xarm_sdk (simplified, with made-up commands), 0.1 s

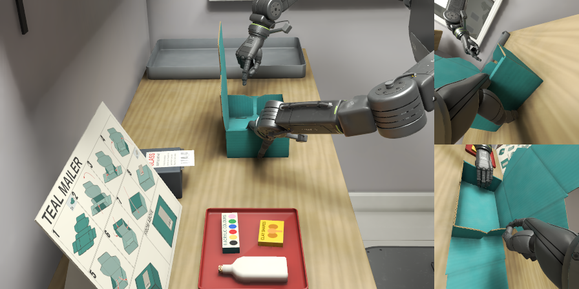R 553 -173 115, -6 -8 -100, 65 76 -10, 0, tips 28 66 79, 24 93 102, 5 34 53, -8 32 49, -18 31 46. L 538 123 22, 25 -20 -95, -1 98 -21, 27, tips 13 -19 104, 18 -59 105, 4 -59 105, -11 -60 102, -23 -62 92. Camera 569 1424 719, 5 -88 -46, -100 -5 -3
right.set_servo_cartesian([553.4, -173.3, 115.0, -174.4, 0.1, 139.5])
right.set_gripper_position(0)
right.move_thumb(27.8, 65.9, 79.0)
right.move_index(24.4, 92.6, 101.6)
right.move_middle(4.5, 33.9, 53.4)
right.move_ring(-8.1, 32.0, 48.9)
right.move_little(-18.3, 31.4, 46.1)
left.set_servo_cartesian([538.2, 122.9, 22.2, -167.3, 13.8, -176.1])
left.set_gripper_position(286)
left.move_thumb(12.8, -19.3, 104.5)
left.move_index(17.8, -59.1, 105.2)
left.move_middle(3.6, -59.0, 105.5)
left.move_ring(-10.8, -59.9, 102.5)
left.move_little(-23.1, -61.6, 92.2)

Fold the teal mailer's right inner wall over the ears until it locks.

right.set_servo_cartesian([553.2, -182.8, 110.2, -174.6, 0.0, 140.3])
right.move_thumb(27.6, 65.8, 79.7)
right.move_index(24.4, 92.7, 101.5)
right.move_middle(4.5, 33.4, 54.0)
right.move_ring(-8.0, 31.6, 49.4)
right.move_little(-18.0, 31.2, 46.1)
left.set_servo_cartesian([538.5, 123.9, 10.8, -167.6, 14.3, -176.2])
left.set_gripper_position(288)
left.move_thumb(12.7, -19.4, 104.5)
left.move_index(17.8, -58.5, 105.1)
left.move_little(-23.1, -61.4, 91.7)
